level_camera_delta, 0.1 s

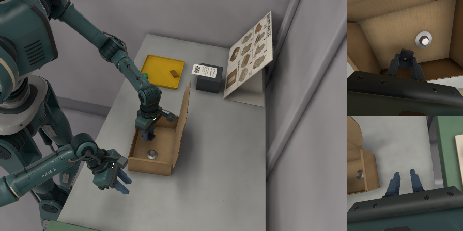R -75 888 530, 53 85 -5, -11 1 -99, 26. L -18 961 805, 0 100 0, -53 0 -85, 27. Base. Camera 1016, 6 72 69, 100 -8 0

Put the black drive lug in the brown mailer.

R500499500500500500500 L499529498499500500473 B500500500
